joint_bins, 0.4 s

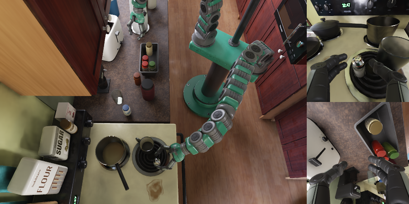R joints 26 2 12 22 -12 23 -124, 507 -501 205, 36 3 -93, -6 100 1, 49, tips 0 -34 145, 12 32 147, -12 33 147. L joints -21 26 14 1 40 18 27, 1031 63 95, 72 -49 -49, -61 -78 -12, 51, tips 0 35 145, 12 -33 147, -12 -33 147. Camera 1142 144 1140, -32 -27 -91, -60 80 -3

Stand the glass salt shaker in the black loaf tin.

128 128 128 128 128 128 128 100 128 128 128 128 128 128 128 128 128 130 130 126 126 130 128 130 69 128 123 128 128 133 128 128 133 128
